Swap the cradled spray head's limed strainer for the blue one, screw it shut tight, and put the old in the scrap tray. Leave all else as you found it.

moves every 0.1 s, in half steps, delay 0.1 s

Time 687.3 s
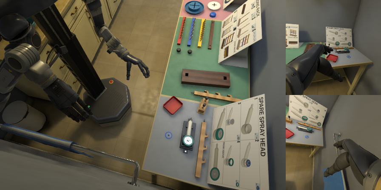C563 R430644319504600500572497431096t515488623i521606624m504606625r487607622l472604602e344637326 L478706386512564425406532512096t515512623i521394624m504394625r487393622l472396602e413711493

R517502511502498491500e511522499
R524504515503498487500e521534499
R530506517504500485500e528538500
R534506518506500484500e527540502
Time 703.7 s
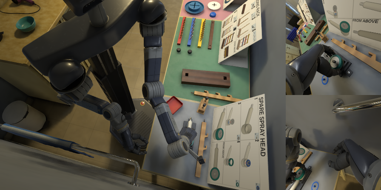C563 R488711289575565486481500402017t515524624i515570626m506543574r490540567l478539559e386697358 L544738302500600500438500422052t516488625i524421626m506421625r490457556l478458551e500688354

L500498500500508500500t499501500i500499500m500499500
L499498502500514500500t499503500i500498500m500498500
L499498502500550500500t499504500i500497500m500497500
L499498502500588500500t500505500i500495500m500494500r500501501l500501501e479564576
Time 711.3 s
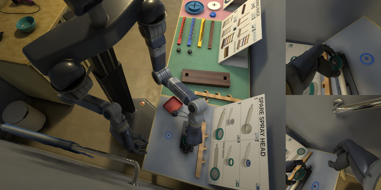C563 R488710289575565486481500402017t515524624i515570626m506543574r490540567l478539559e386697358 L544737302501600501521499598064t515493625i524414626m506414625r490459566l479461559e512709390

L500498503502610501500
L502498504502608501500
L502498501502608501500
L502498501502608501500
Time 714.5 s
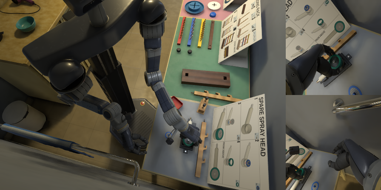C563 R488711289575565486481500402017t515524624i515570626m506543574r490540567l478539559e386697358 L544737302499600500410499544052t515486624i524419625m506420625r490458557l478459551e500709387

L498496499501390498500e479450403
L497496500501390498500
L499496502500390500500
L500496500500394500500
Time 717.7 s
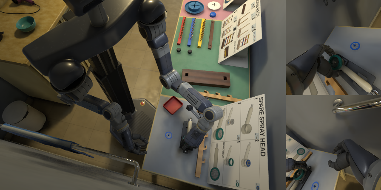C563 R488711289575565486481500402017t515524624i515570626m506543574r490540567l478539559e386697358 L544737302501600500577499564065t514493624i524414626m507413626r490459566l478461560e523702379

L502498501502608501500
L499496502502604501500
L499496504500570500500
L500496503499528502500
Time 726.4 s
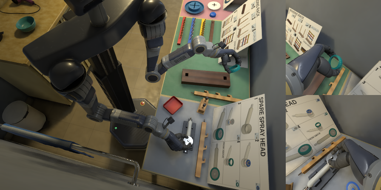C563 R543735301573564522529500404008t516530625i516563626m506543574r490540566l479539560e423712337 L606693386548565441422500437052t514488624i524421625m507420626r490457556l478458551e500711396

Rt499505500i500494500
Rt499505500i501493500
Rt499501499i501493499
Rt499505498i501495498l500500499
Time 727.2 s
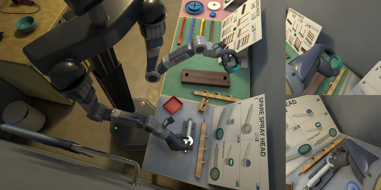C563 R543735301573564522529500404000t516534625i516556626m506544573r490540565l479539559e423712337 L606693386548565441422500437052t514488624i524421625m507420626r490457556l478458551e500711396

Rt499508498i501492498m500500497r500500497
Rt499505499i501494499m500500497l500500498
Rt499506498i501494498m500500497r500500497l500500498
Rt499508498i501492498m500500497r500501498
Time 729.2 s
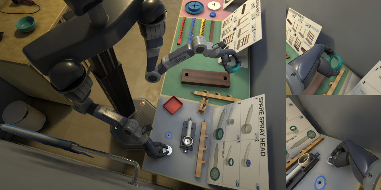C563 R514741290576565508511500401001t516535625i516557626m506545566r490542560l478541554e403707348 L606693386548565441422500437052t515487624i524421625m507420626r490457556l478458551e500711396

R499518502 Lt503482498
hold
hold
Rt500505498i500496498
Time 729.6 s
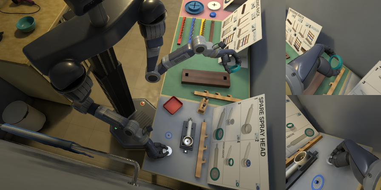C563 R514745290576564507510500400001t517535625i516557626m506545566r490542560l478541554e403707348 L606693386548565441422500437052t516488625i524421625m507420626r490457556l478458551e500711396

Rt500502499i500498499
Rt500499500i500501500 Lt500481497
Rt500498500i500502500
Rt500497500i500503500
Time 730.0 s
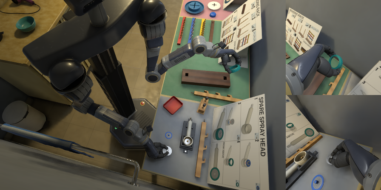C563 R514745290576564507510500400002t517534625i516557626m506545566r490542560l478541554e403707348 L606693386548565441422500437052t516488625i524421625m507420626r490457556l478458551e500711396

Rt500496500i500504500
Rt499494500i499507500m500499503r500500502l500500502
Ri499507500m500498504r500500503
Rt498497500m500499504
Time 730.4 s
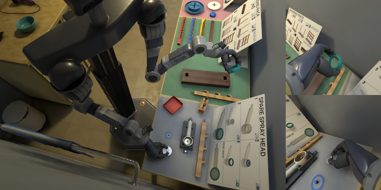C563 R514745290576565507510500400007t517530625i516561626m506544567r490542560l478541554e403707348 L606693386548565441422500437052t516487624i524421626m507420626r490457556l478458551e500711396

Ri499503500m500499504r500500502l500500502
R499498502t498501500i499501500m500501504r500499504l501498504
R499480502t499506499i500496499r500499503
R499460502499496502500t500507499i501494499m500501498r500499499l501500500
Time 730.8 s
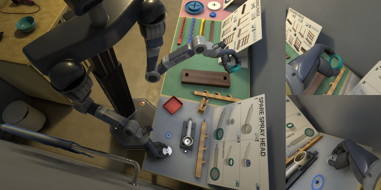C563 R514745290576564507510500400011t516528625i515565625m506543572r490542563l478540557e403707348 L606693386548565441422500437052t516487624i524421626m507420626r490457556l478458551e500711396

R510452503492484509500t501507498i501493498m500500497l500500497
R525456508483470520500t500498500i500501500m500500501r500500501l500500501
R537462512477458525500i499503501m500500502l500500502
R541466513474452528500r500500502l500500502
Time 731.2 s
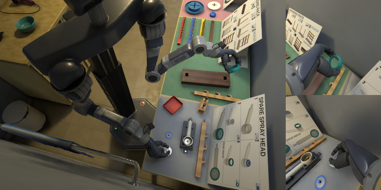C563 R517736291569571512521495402002t516534623i516560624m507544571r490540563l479539557e405708345 L606693386548565441422500437052t516487624i524421626m507420626r490457556l478458551e500711396

R540468515475452531500m500500501r500500501
R538470516475452531500
R543476517473450530500
R547486518473450530500
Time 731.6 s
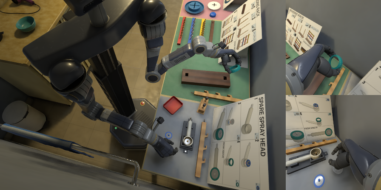C563 R525730294546587518556487418008t515530624i515563625m507544574r490540566l479539559e418712339 L606693386548565441422500437052t516487624i524421626m507420626r490457556l478458551e500711396

R553496521475452531500
R556504523475452531500
R553506523474456528500
R547506521477460525500
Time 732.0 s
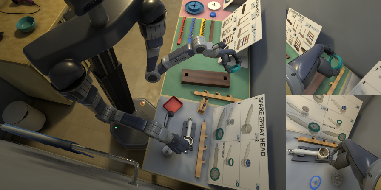C563 R536730298518598512585491447008t515530624i515563625m507544574r490540566l479539559e438711334 L606693386548565441422500437052t516487624i524421626m507420626r490457556l478458551e500711396

R536504517483468520500
R522502511489478514500 Lt500482498i499510499m500509498
R511500506493490505500
hold
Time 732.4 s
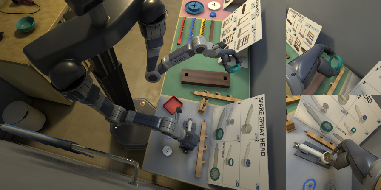C563 R544731301500600501596500470008t515530624i515563625m507544574r490540566l479539559e450708331 L606693386548565441422500437052t515487624i524421626m507420626r490457556l478458551e500711396

R496498502500500500500
hold
hold
R500510500t500502500i500497500
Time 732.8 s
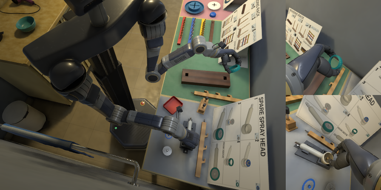C563 R544731302499600500596501472008t515530624i515563625m507544574r490540566l479539559e451708331 L606693386548565441422500437052t515488624i524421626m507420625r490457556l478458551e500711396

R498520499
R497522500t500507499i501493498m500500498r500500498l500500499
R497522500t500501500i500499500m499500500r499500500l501500500
R497518500t500504499i500496499r500500499
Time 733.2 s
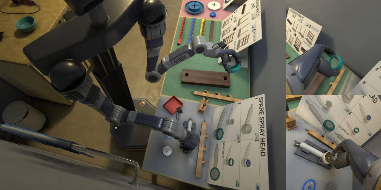C563 R544735301499600500596501471004t515533624i516560625m507544574r490540566l479539559e450708331 L606693386548565441422500437052t515488624i524421626m507420625r490457556l478458551e500711396

R497514500t500499501i500502501r500500501l500500501
R497512500t500502500i500498500
R499512502t500499501i500502501m500500501
R499512502
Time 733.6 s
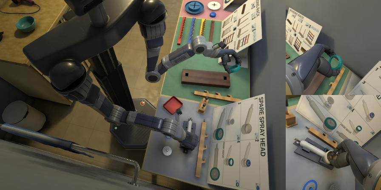C563 R544738301499600500596501471001t515535624i516559625m506544574r490540566l479539560e448708331 L606693386548565441422500437052t515488624i524421626m507420625r490457556l478458551e500711396

R496512502
R496512502t500498501i499503501
Rt500497501i499504501
hold
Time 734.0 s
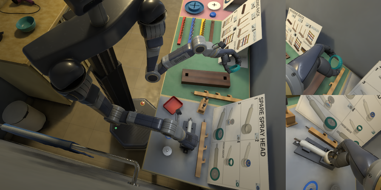C563 R545739301500600500596499471000t515536624i516557625m506544575r490540566l478539560e448708331 L606693386548565441422500437052t515488624i524421626m507420625r490457556l478458551e500711396

Rt500496500i499505500
Rt500501500i500501500
Rt501506498i501496499m500500498r500500499l500500499 Lt502481497
Rt501510497i501493498m501500497r500500497l501500497
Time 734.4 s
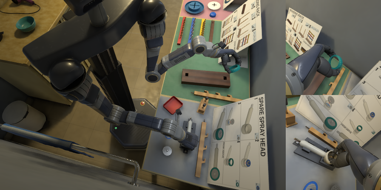C563 R545739302501600500596499471000t515536624i516556624m506544575r490540566l478539560e448708331 L606693386548565441422500437052t515488624i524421626m507420625r490457556l478458551e500711396

Rt501512496i501491497
Rt501511497m500500497r500500497
Rm500500497r500500497l501500497
Rm500500497
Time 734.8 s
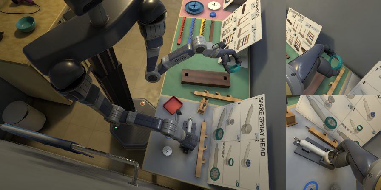C563 R545740301501600500596499471000t515537624i516555624m506544571r490540563l479539557e448709331 L606693386548565441422500437052t515487624i524421626m507420625r490457556l478458551e500711396

Rm500500497r500500497
Rm500500497r500500497l500500498
hold
Rm500500497r500501497l500501498
R496506502
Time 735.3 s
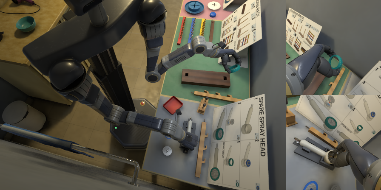C563 R545740301501600500596499471000t515537624i516555624m506544567r491540559l479539554e448709331 L606693386548565441422500437052t515487624i524421626m507420625r490457556l478458551e500711396

R497494500
R497482500m500501497r499501499l500501499
R497470503
R495464509t501506498i501495498r499501499e511496506
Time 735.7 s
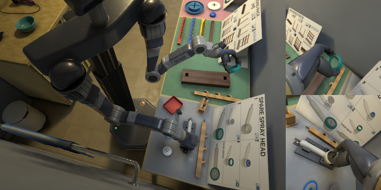C563 R545738301500600500596500471000t515538624i516556625m507544565r490541557l479540552e448708331 L606693386548565441422500437052t515487624i524421626m507420625r490457556l478458551e500711396

R492458522500496500500t501503499i501498499m500500501r500501500
R487456541500488500500m500499502r500501501l500500501
R477472572500470500500i500497499m500499503r500500502l500500502
R468490601500452500500
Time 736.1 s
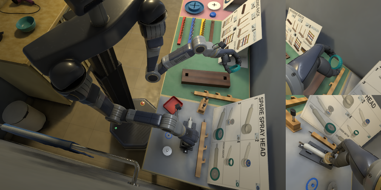C563 R543730306500600500597500475000t515537624i517557625m507545564r490542557l479541552e449708332 L606693386548565441422500437052t515487624i524421626m507420625r490457556l478458551e500711396

R464498613500444500500t500505499i500495499
R463498617502440501500t501506498i501494498
R464500618502438501500t500507498i501493498m500501499r500501499l500500499
R467502615501440498500t501508497i502492497m500501498r500501498
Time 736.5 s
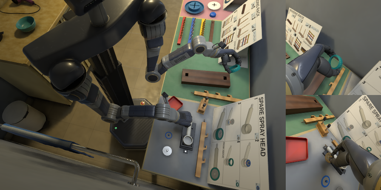C563 R537729327500600499600500509000t515537624i516557625m507544566r490542558l478541553e442710334 L606693386548565441422500437052t515487624i524421626m507420625r490457556l478458551e500711396

R467514605503448500500t501509497i502491497l500501498
R472526591502456501500t501508497i501492497m500500498
R479532566502470501500t501508497i501491497
R487532538500484500500t500505498i500494498
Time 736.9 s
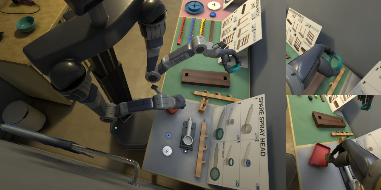C563 R531731351500600500587500549000t515538624i517556625m507545564r490543557l478542552e439711335 L606693386548565441422500437052t515487624i524421626m507420625r490457556l478458551e500711396

R493520518t501504499i501496499
Rt500503499i500497499m500500502r500500501l501499501
Rt501503499r500499502l501499502
Rm500499503
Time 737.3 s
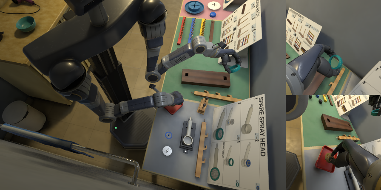C563 R529736359500600499581501559000t515537624i516556625m507545563r490543557l478542551e438711335 L606693386548565441422500437052t515487624i524421626m507420625r490457556l478458551e500711396

R498502499
R500514497
R500526497
R501528498
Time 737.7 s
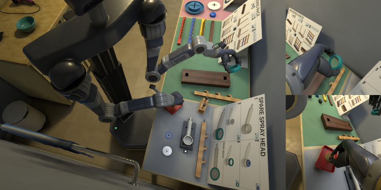C563 R529737358500600500581500559000t516537624i516556625m507544566r490542559l479541553e437711335 L606693386548565441422500437052t515487624i524421626m507420625r490457556l478458551e500711396

R500524500
R500520500501500498500
R497516500
R497508500
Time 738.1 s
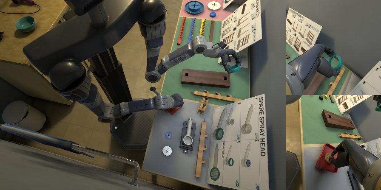C563 R530743358500600500581500559000t516537624i516556625m507544566r490542559l479541553e436711335 L606693386548565441422500437052t515487624i524421626m507420625r490457556l478458551e500711396

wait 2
Rt500502500i500498500
Rt501500500i500500501
Rt500498500i500502500
Rt500497500i500503500
Rt500496500i500504499
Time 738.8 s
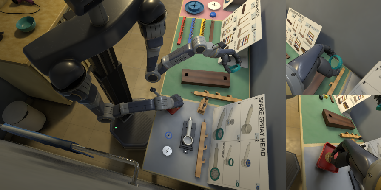C563 R530744358500600500581500559000t516536624i516557626m507544566r490542559l479541553e436711335 L606693386548565441422500437052t515487624i524421626m507420625r490457556l478458551e500711396

Rt500496500i499504500m500500501r500500501l500500501
Rt500497500i499504500m500499503r500498503
Rt499497500i499503500m500500505r500498504l500500503
Ri500503500m499500505l500500503
